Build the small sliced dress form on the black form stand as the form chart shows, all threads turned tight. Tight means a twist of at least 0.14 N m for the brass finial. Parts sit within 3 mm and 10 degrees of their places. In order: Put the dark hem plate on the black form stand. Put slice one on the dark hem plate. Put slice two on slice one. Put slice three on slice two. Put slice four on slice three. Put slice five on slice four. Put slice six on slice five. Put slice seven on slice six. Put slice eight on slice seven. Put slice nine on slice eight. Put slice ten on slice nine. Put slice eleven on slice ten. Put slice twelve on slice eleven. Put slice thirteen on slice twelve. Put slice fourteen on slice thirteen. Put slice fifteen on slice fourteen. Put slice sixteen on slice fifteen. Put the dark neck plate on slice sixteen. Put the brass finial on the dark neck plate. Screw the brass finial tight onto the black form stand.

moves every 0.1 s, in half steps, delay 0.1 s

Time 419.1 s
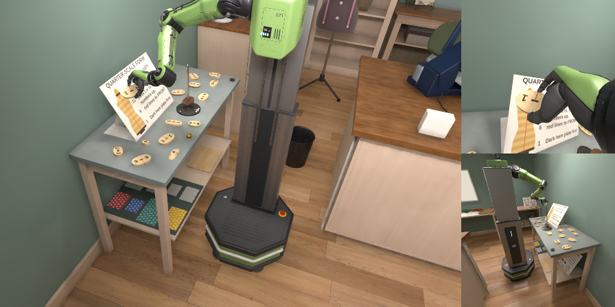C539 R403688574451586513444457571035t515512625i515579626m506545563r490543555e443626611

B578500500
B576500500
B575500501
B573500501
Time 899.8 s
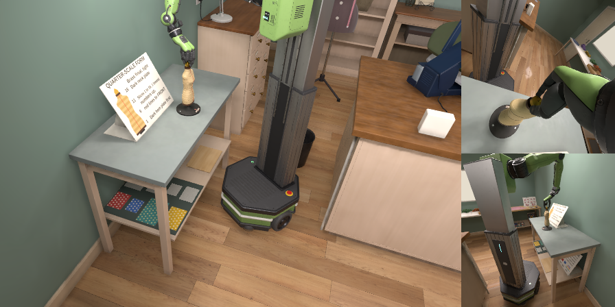C539 R458687655499600498583499444016t516526624i515568626m507545569r489542561e458575692

Rt487502500i512498500
Rt484506500i515494500
Rt489508500i511492499
Rt498509500i503491499
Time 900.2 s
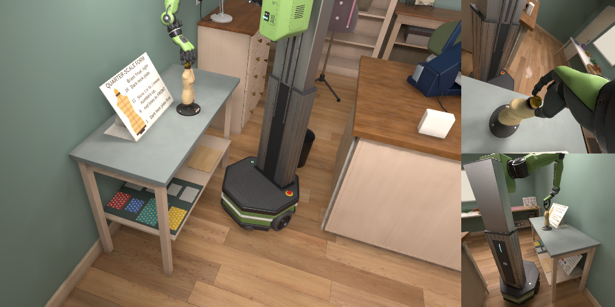C539 R458687655499600498583500444009t500529625i530563626m507545569r489542561e458575692

Rt506512499i496489497
Rt510513498i493487496
Rt511508499i494491497
Ri494491497
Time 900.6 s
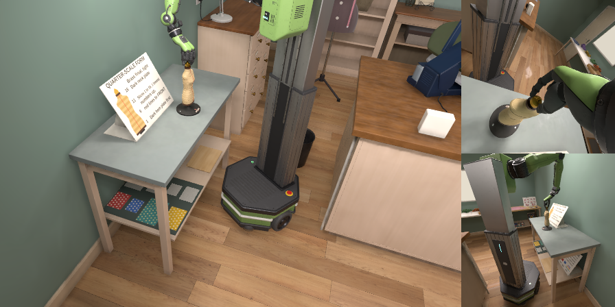C539 R458687655499600498583500444002t502535624i529558626m507545569r489542561e458575692

Rt511507499i494491497
Rt511508498i493491496
Rt512509497i493491496
Rt512510497i493490496
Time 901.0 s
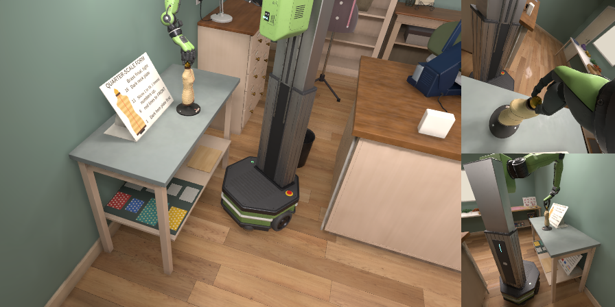C539 R459687655499600498583499444007t506531625i524562626m507545569r489542561e458575692

Rt512511496i494489496
hold
Rt509513496i498487496
R498500499t504499500i498500500
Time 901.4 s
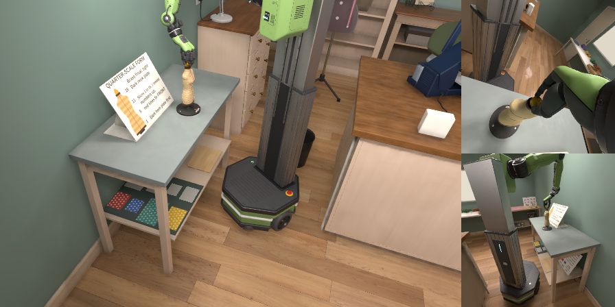C539 R459687655499600498583499444011t514529624i516564626m507545569r489542561e458575692

Rt502496500i498503500
Rt501495499i499503499
Rt496497499i503502499
Rt489500500i510499500
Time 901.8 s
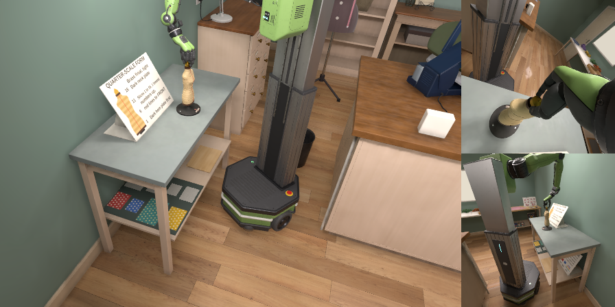C539 R458687655499600498583500444017t516525624i515568626m507545569r489542561e458575692

Rt484505500i514495500
Rt485508500i513492500
Rt494509500i506492499
Rt503511499i498490498
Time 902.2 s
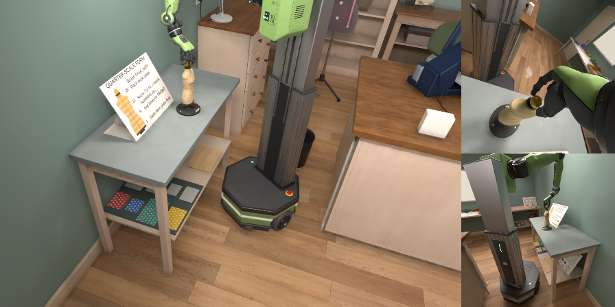C539 R458687655499600498583500444007t498531624i531561626m507545569r489542561e458575692

Rt510512499i494488497
Rt512508500i494490498
Ri494491497
Rt511507499
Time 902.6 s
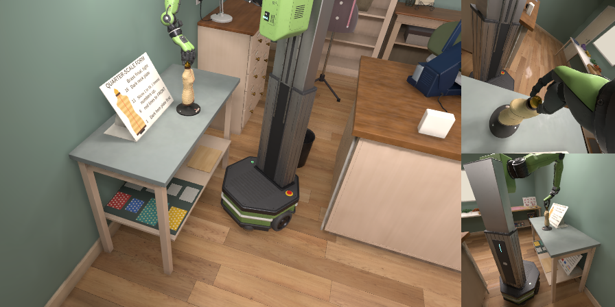C539 R458686655499600498583500444003t503533625i528559626m507545569r489542561e458575692

Rt511508498i494491496
Rt511509497i493491496
Rt512510497i493490496
Rt511511496i493489496
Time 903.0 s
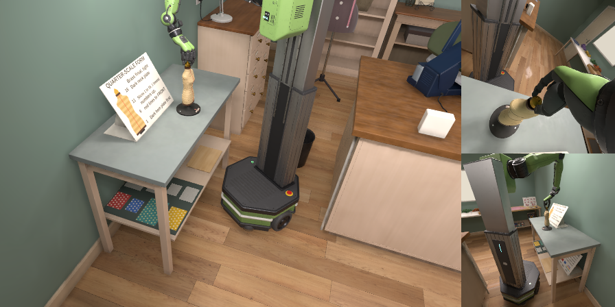C539 R459687655499600498583499444009t508530625i522562626m507545569r489542561e458575692

Rt510512496i495488496
Rt509513496
Rt503500499i497500499
Rt502498500i498502500
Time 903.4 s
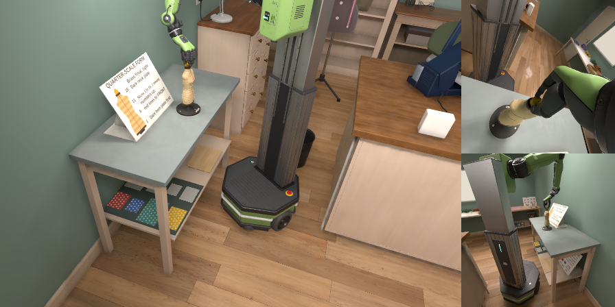C539 R459687655499600498583499444011t515528624i516565626m507545569r489542561e458575692

Rt501496500i498504500
Rt499496500i501503500
Rt492498500i507500500
Rt486503500i513496500
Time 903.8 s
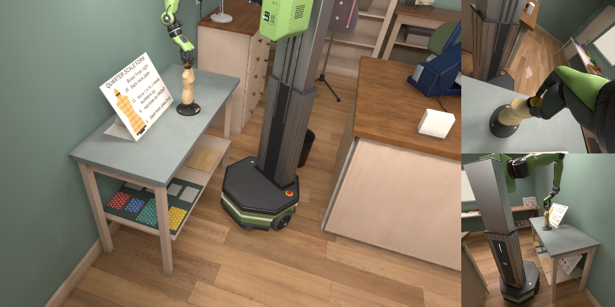C539 R458687655499600498583500444017t514524624i517568626m507545569r489542561e458575692

Rt484507500i514493500
Rt490509499i509492499
Rt499510499i501491498
Rt507512499i495488497
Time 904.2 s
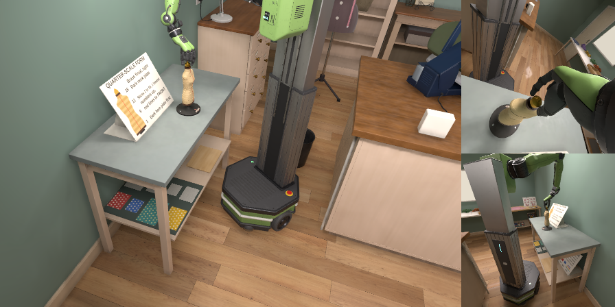C539 R458687655499600498583500444004t499533624i531559625m507545569r489542561e458575692

Rt510512499i493488497
Rt511508500i494491498
Rt511507499i494491497
Rt512508498i494492496
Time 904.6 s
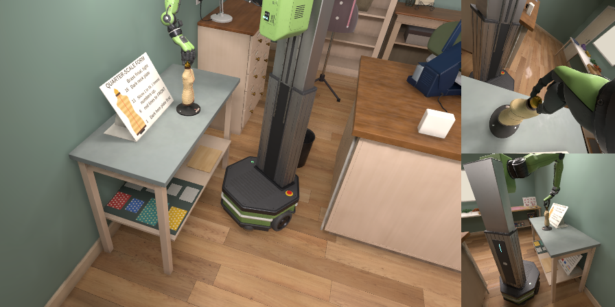C539 R459687655499600498583499444003t502534625i527558626m507545569r489542561e458575692

Rt513508498i494492496
Rt514509497i494491496
R499500497502502501500t514510497i493491496
Rt513511496i494490496
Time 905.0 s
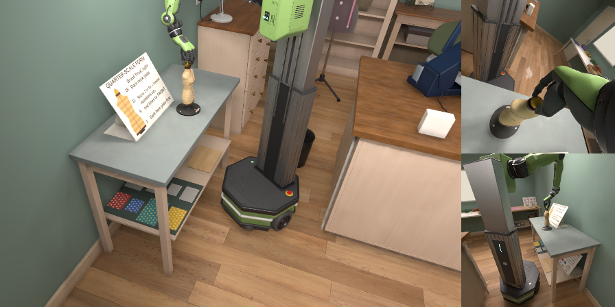C539 R459687655499600498583499444008t506530624i522561626m507545569r489542561e458575692

Rt513512496i495489496
hold
Rt507498500i497502500
Rt507496500i498505500
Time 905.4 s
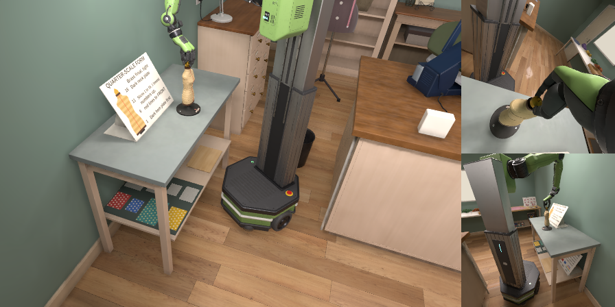C539 R459687655499600499583500444011t512528624i516564626m507545569r489542561e458575692

Rt504496500
Rt496498500i504502500
Rt488501500i511498500
Rt484506500i514494500
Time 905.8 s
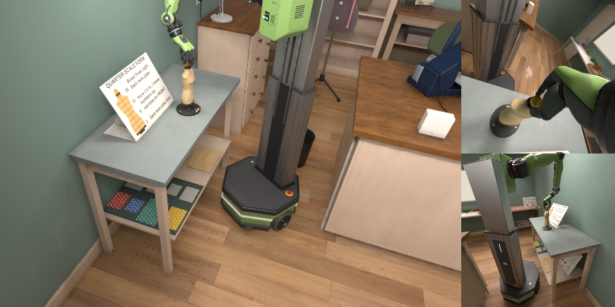C539 R458687655499600499582500443016t510525624i520568626m507545569r489542561e458575692

Rt487508500i512493500
Rt496509500i505492499
Rt505511500i497490498
Rt510512499i493487497
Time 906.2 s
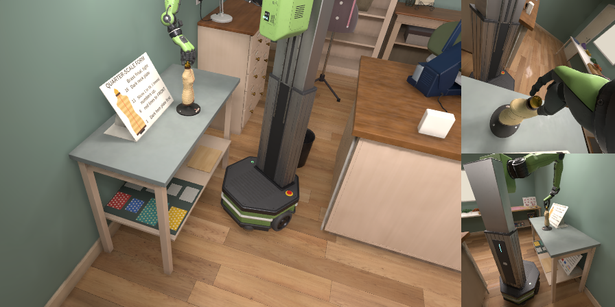C539 R458687655499600498582500443002t500534624i530558625m507545569r489542561e458575692

Rt511508499i494491497
Rt511507499
Rt511507499i494492497
Rt512508498i494492496
Rt513508498i493492496
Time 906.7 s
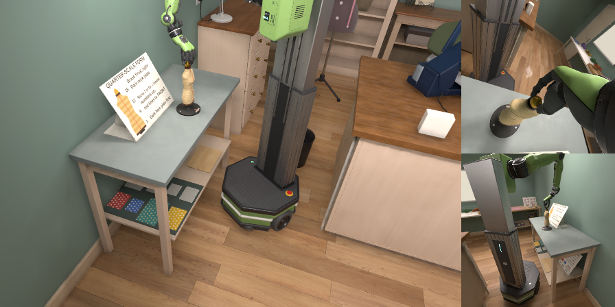C539 R459687655499600499582500443003t501534624i527558626m507545569r489542561e458575692

Rt515509497i493492496
Rt517509498i494492497
Rt517510498i494491497
Rt517512498
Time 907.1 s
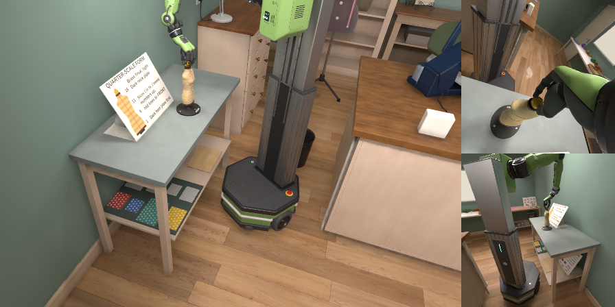C539 R459687656500600499583500444008t506529624i520560625m507545569r489542561e458575692

Rt508512497i498491497
R492498493t505506498i498497499
Rt505498499i498505500
Rt505496499i497508500
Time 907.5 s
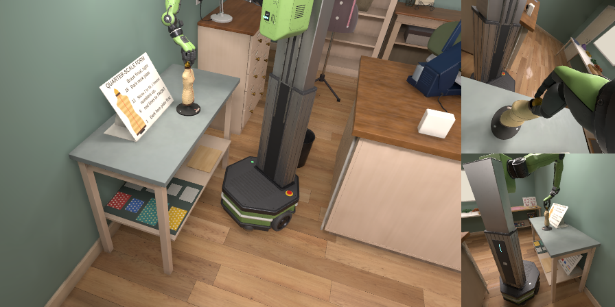C539 R460687656500600499583499444010t512528624i517561625m507545569r489542561e458575692

hold
Rt500497500
Rt499499500i501501500
hold
